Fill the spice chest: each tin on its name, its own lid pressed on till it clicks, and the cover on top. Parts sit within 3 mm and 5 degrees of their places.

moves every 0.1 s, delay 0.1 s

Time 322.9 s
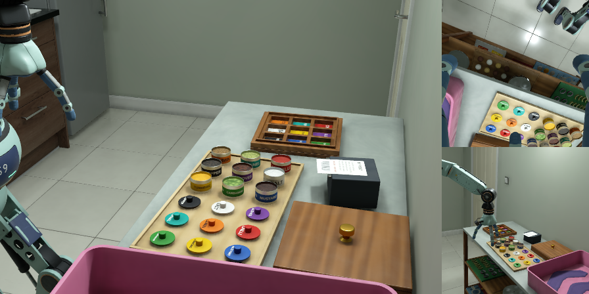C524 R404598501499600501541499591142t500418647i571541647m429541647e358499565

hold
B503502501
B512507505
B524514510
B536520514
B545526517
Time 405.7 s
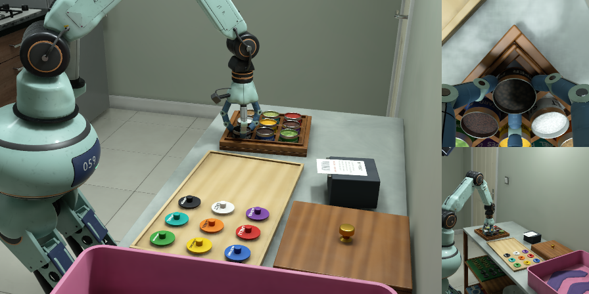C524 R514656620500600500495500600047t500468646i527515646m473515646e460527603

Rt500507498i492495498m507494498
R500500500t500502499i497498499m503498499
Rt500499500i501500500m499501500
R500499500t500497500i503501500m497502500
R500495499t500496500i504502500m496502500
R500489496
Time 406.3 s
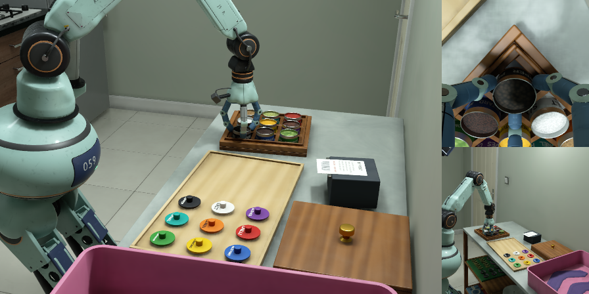C524 R514656620500600500495500600051t500466646i529516646m471516646e460527603

R500485487i503502500m497502500
R499484477t500505501i495498501m505498501
R499488465t500510501i490495501m510495501
R500494455499501500500t500511500i490495500m510495500
R501498449t500506500i496498500m504498500
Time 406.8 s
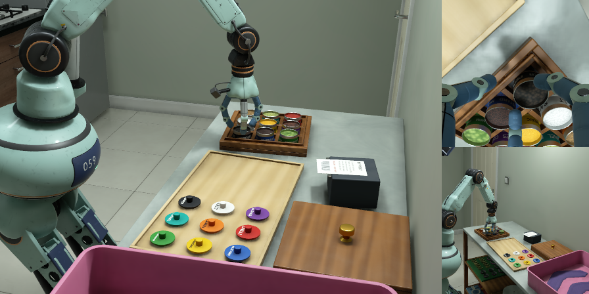C524 R513649611500600501495499600048t500468647i528515647m472516647e456522598

R500500447499501500500t500504499i494497498m506496498
R500500445500502500500t500504500i496498500m504498500
R500500446500502500500t500503499i496498498m504498498
R500501446499502500500t500506498i492496497m508495497
R500501447499502500500t500501500i498499500m502499500
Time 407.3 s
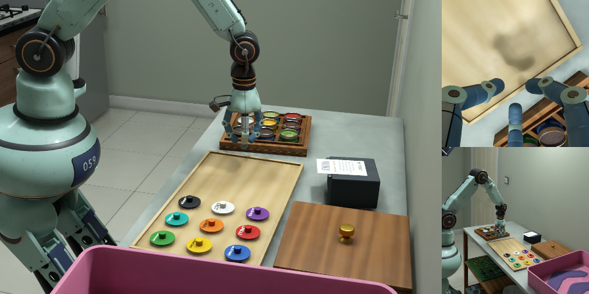C524 R513649582500600501498499600029t500477646i519511646m481511646e455521584

R500500447499502500500t500504499i495497499m505497499
R499501446499502500500t500497502i504502502m497502502
R500501446499502500500t500499501
R500501446499502500500i504502502
R500500446499502500500m498501501
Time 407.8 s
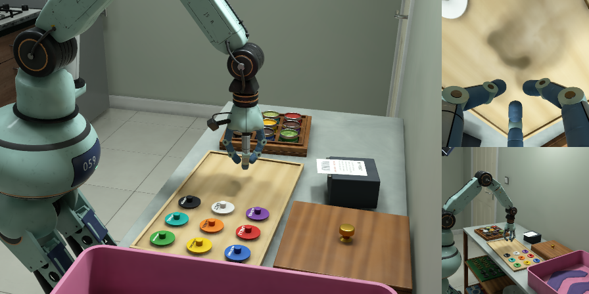C524 R513649553500600501501499600025t500478646i518510646m483510646e455524571

R499500447
R499500447499502500500
R500501447
R500501447499502500500
R500501447
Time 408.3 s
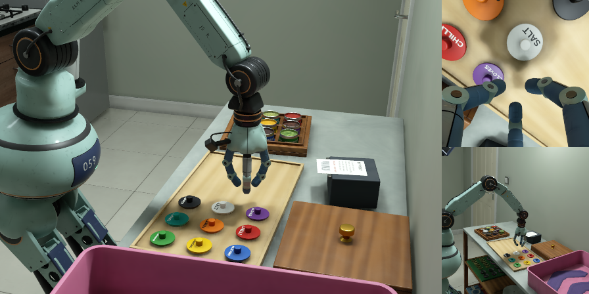C524 R512650524500600500504500600028t500478646i519511647m481511647e455530558

R499501454500501500500
R499502462
R500503472
R501504481
R500502491
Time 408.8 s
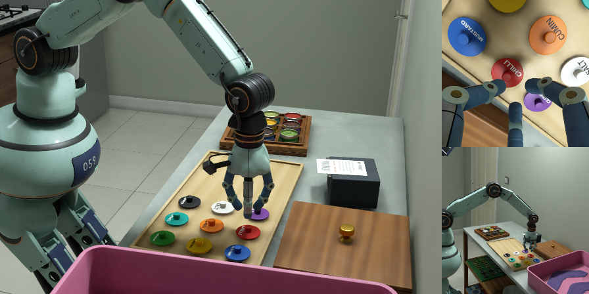C524 R512651502500600501506499600028t500478646i519511647m481511647e456539546

hold
R500500500
hold
R500501500
R500505501
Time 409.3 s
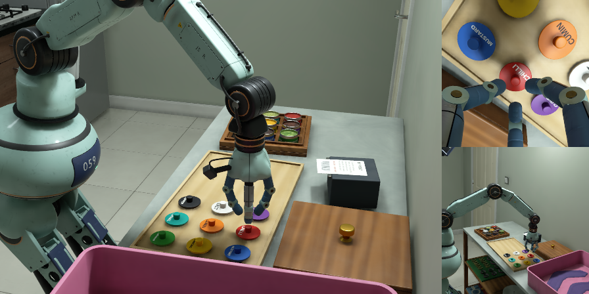C524 R512651499500600500506500600028t500478646i519511647m481511647e456540545

R500510502
R500514502
R500515500
R500513500
R500510500t500504500i495497500m505497500
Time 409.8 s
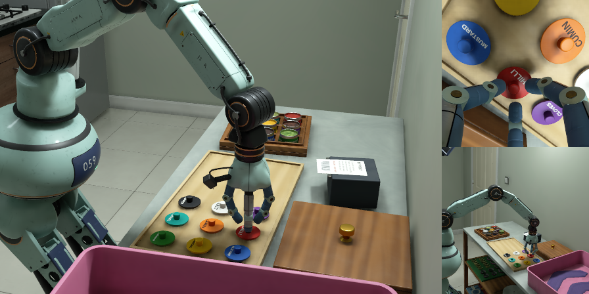C524 R512657500500600500506500600028t500478646i519511647m481511647e457543544

R500506500
R500503500t500504501i495497500m505497500
Rt500504500i495497499m505497499
Rt500505500i495497500m505497500
Rt500506500i495497500m505497500
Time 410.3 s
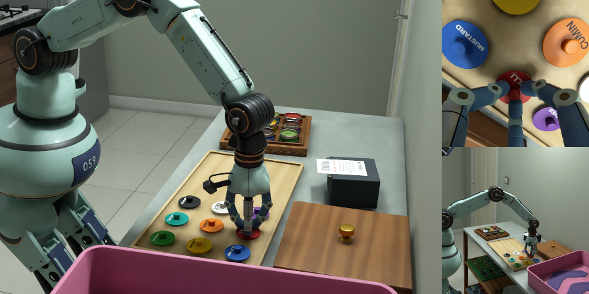C524 R512660500500600500506500600014t500484647i513507647m487507647e458545543

Rt500501499i499499499m501499499
Rt500506496i493496495m507496495
Rt500511494i487493491m513492491
Rt500513493i484491490m516490490
R500495500
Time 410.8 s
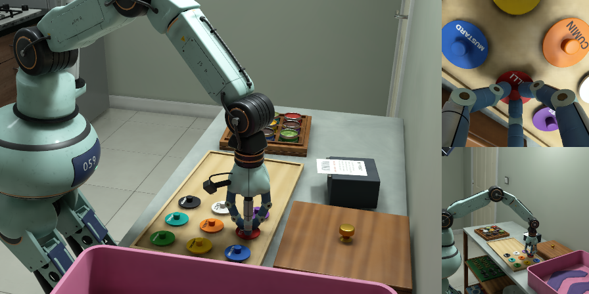C524 R512660500500600500506500600010t500486646i511506646m489506646e458545543

R500489501t500512494
R501481504
R503475510
R506474523
R510477536
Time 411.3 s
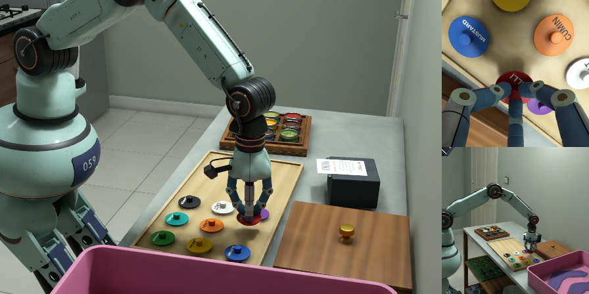C524 R513651503500600500506500600010t500486646i511506646m490506646e456540546

R513485545500499500500
R515493551
R515498553500498500500
R514499553
R514499553501499500500
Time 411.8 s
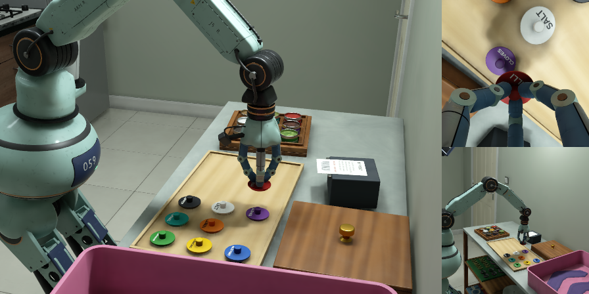C524 R520645529500600499504501600010t500486646i511506646m490506646e457531559

R515499553501498500500
R515499553
R515498554501499500500
R515498554501499500500
R514499552501498500500
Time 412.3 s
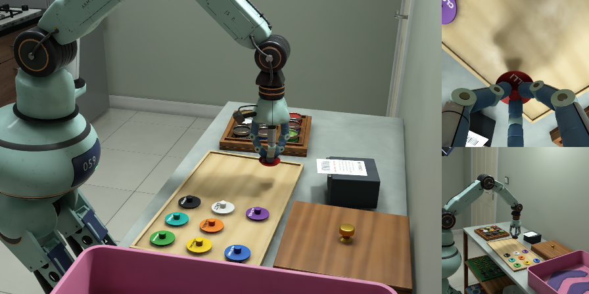C524 R529645557500600500502500600010t500486646i511506646m490506646e461529573

R514499552
R515499553500499500500
R515499554500498500500
R514499554
R515499553501499500500
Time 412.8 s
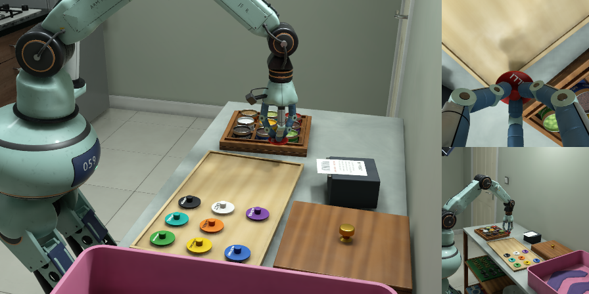C524 R537644586500600499498501600010t500486646i511506646m490506646e465531586

R515498553501498500500
R515499553
R514499553501499499500
R514499554501498499500
R514499553
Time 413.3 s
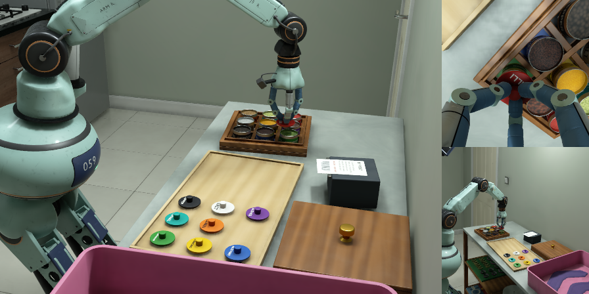C524 R545643615500600500496500600010t500486646i511506646m490506646e469538600

R514499552500499500500
R514499551
R512500544
R510502536
R507504525
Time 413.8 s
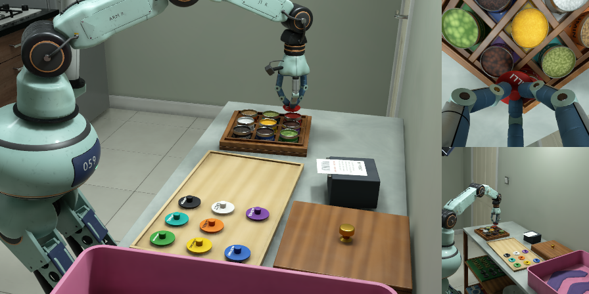C524 R552643641500600499495501600010t500486646i511506646m490506646e474552614

R505505516
R502503507
hold
hold
R501500500
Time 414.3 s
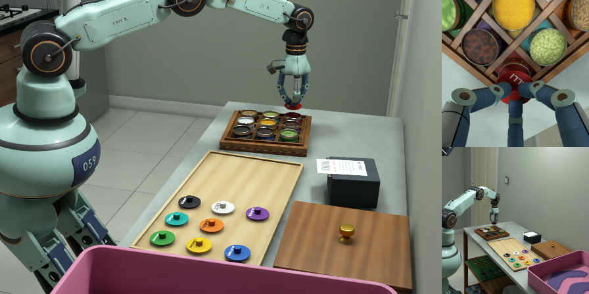C524 R554644647500600499495501600010t500486646i511506646m490506646e475559618

hold
R500500500
R500500500
R500505500
R500510500
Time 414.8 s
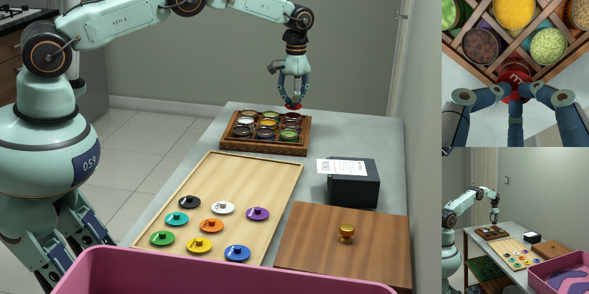C524 R554645647500600500495500600010t500486646i511506646m490506646e475559618

R500512499
R500512499
R500510500
R500508500
R500506500
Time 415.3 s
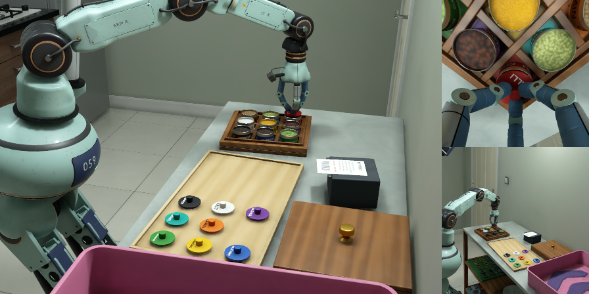C524 R554651647500600500495500600010t500486646i511506646m490506646e476562619

R500507500
R500507500i486491491m514489490
R500509500
hold
hold
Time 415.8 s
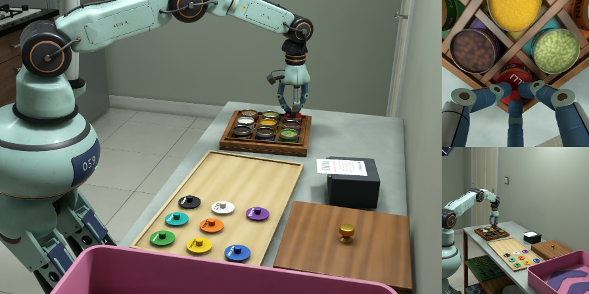C524 R554652647501600499495501600009t500486646i511506645m490506646e476563619

R500504500t500509496i489494494m511492493
R500500500t500503499i496498498m504497498
R500499500t500499500i501500500m499500500
R500498500t500497500i503501500m497501500
R500494499t500495500i504502500m496502500
R499489496t500493500i506504500m493504500
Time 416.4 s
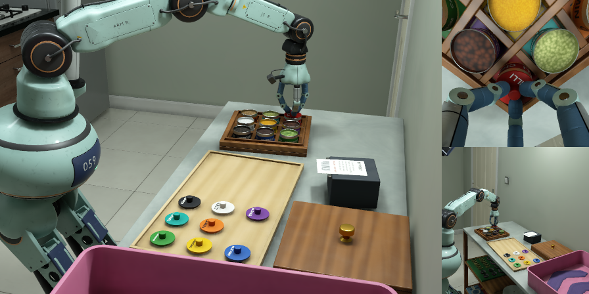C524 R554651647500600499495501600015t500483646i513507646m487507646e476562619

R496486487t500496500
R494486476
R491490464
R488495456
R487499450500501500500
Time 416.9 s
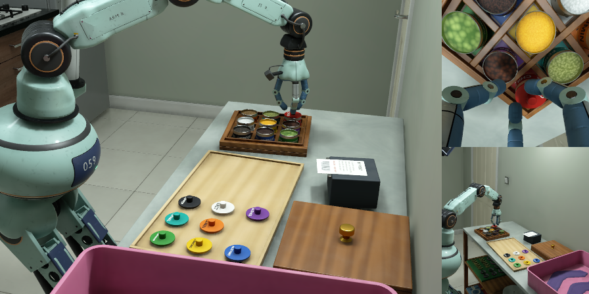C524 R551645634500600500495500600027t500478646i519511646m481511646e474552613

R486500448500502500500
R486501448
R486501447499502501500
R486501447
R487501447500502500500
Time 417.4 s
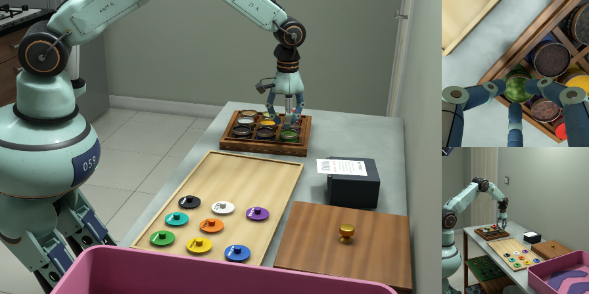C524 R543646606500600500498500600027t500478646i519511646m481511646e469538598

R486502448
R486502447499502500500
R486501448
R486501448500501501500
R486501447500502500500
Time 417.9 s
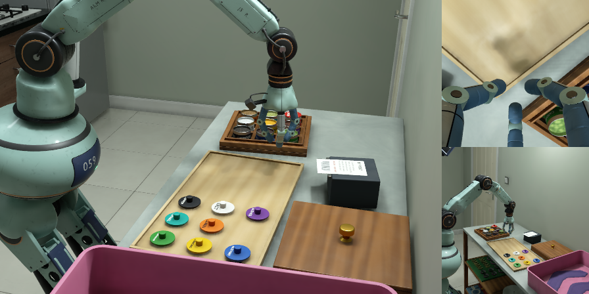C524 R535646578500600500500500600027t500478646i519511646m481511646e465532585

R486501447499502500500
R486501447499502500500
R486502448
R486502448500502501500
R486502448
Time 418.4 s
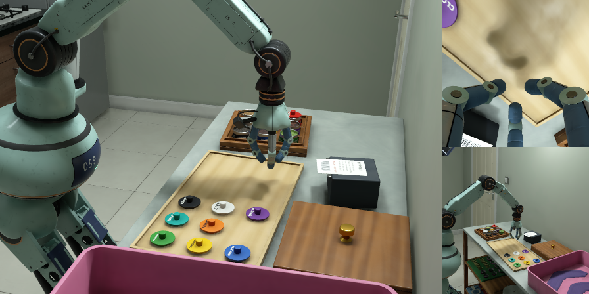C524 R527647550501600501504499600027t500478646i519511646m481511646e461531571

R486502448499501500500
R487502450499501500500
R488502455499501500500
R490505463
R493508475
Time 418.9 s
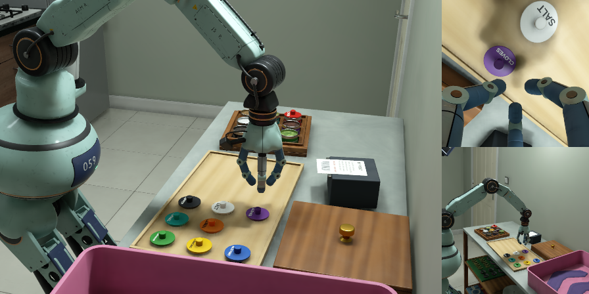C524 R520648524500600501506499600027t500478646i519511646m481511646e459533558

R496509484
R498505493
R499502498
R500500500
hold
R500501500
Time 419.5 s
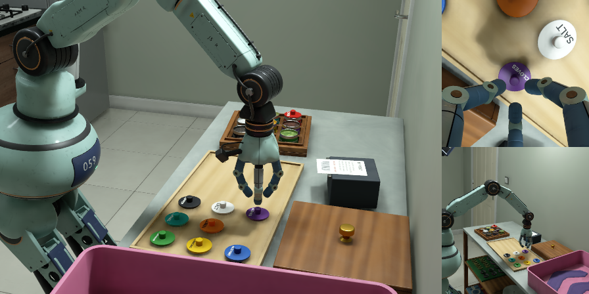C524 R518651518500600500506500600027t500478646i519511646m481511646e459536554

R500505500
R500510501
R500514501
R500515500
R500513500
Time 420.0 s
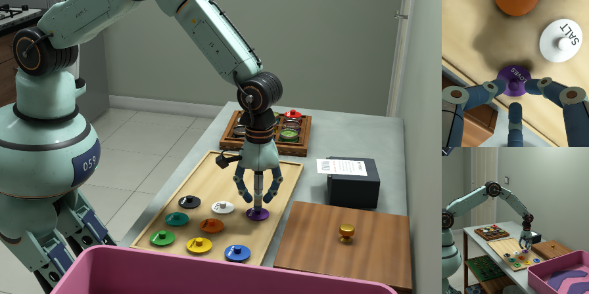C524 R518656518500600500506500600027t500478646i519511646m481511646e460538554

R500509500t500504500i497498500m504498500
R500505500
R500503500t500504500i497498500
R500502500t500504500i497498500m504498500
Rt500504500i497498500m504498500
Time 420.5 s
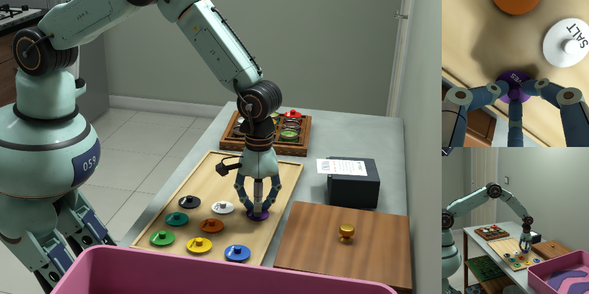C524 R518660518500600500506500600020t500483646i516509646m484509646e461541553

Rt500504500i497498500m504498500
Rt500504500i496498500m504497500
Rt500499500m500499500
Rt500502499i498499499m503498498
R500500500t500507496i492495495m509494494
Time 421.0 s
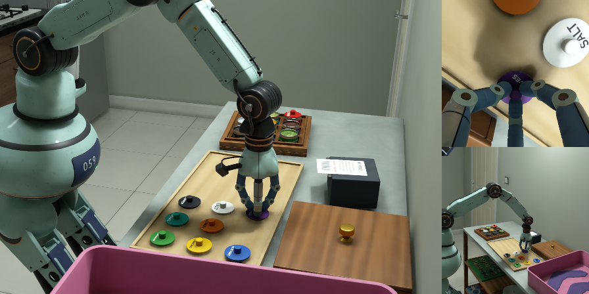C524 R518660518500600500506500600013t500485647i513507647m487508647e461541553

R500496500t500510495i490494494m512493493
R500490501t500509496
R501481504
R503474510
R506473522
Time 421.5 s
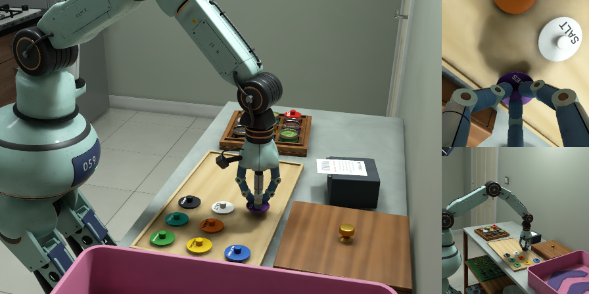C524 R519654519500600500506500600010t500487646i512506646m488507646e460538554

R510477535
R513485546500499500500
R514493551501498500500
R515497553501498501500
R515498553500498501500
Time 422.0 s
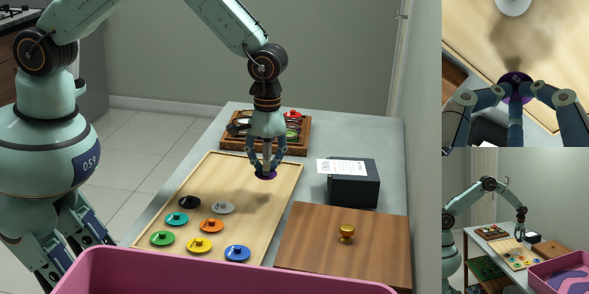C524 R525645541500600500504500600010t500487646i512506646m488507646e459530565

R515498554500498500500
R515498554501498499500
R514499553501498500500
R514499553501498500500t500509496i489494494m511493494
R515498553501498500500t500508496i490495494
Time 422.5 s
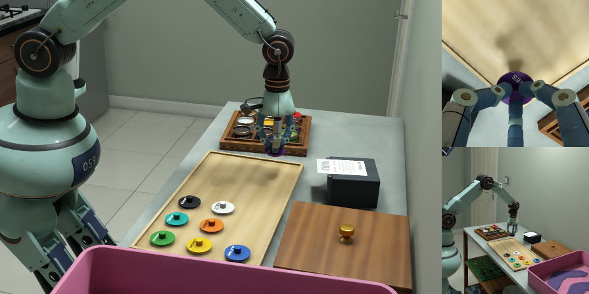C524 R533644570500600499500501600010t500487646i512506646m488507646e463530578

R515498553501498500500
R515499553500498500500
R515499553500498500500
R514499553501498500500
R514498553501498499500t500509496i490494494
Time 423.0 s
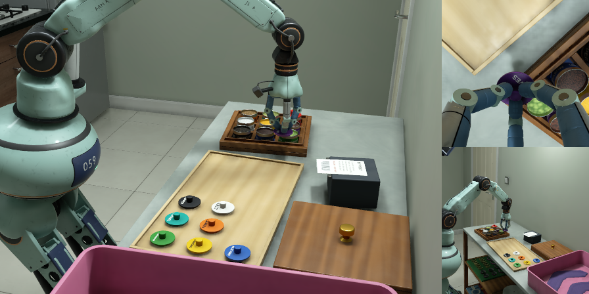C524 R541644598499600499497501600010t500487646i512506645m488507646e467535592

R515498553t500508496i491495495m510493495
R514498550501499500500
R512500543
R510502535500499500500
R507504526
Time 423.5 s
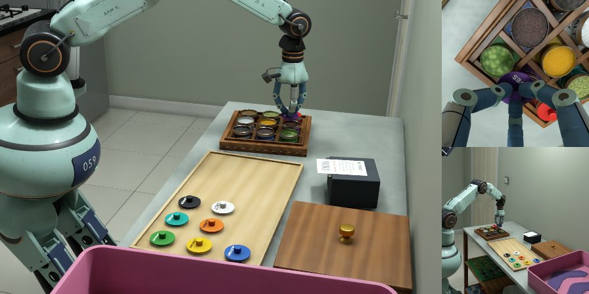C524 R549643624500600500495500600010t500487646i512507645m488507646e471543605

R504505517
R502503507
R501501502
hold
hold
R500505499
